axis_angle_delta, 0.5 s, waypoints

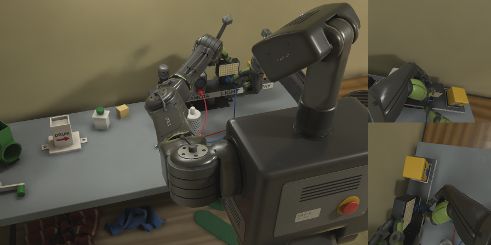R 661 -127 106, 55 61 -56, -1 -67 -74, 3, tips 17 31 124, 16 53 126, 7 45 65, -10 42 57, -22 41 52. L 712 -107 181, 19 -72 -67, -93 -35 10, 0, tips 15 -36 124, 16 -58 125, 6 -44 74, -10 -40 66, -22 -39 60. Base. Camera -517 400 926, 76 -22 -61, -28 -96 0

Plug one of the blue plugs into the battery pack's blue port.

right position: 1.0 0.3 -0.2; rotation: 0.00 -0.94 0.34 3.8; gripper: 0.0; thumb: 0.1 0.7 -0.2; index: 0.1 -0.8 -0.3; middle: 0.0 0.0 0.0; ring: 0.0 0.0 -0.1; little: 0.0 0.1 -0.1
left position: -0.1 0.1 -1.7; rotation: 0.50 0.86 0.09 2.0; gripper: 0.6; thumb: 0.0 0.0 0.0; index: -0.4 -1.0 0.2; middle: 0.0 0.0 0.0; ring: 0.0 0.0 0.0; little: 0.0 0.0 0.0
base: 0.0 0.0 0.0
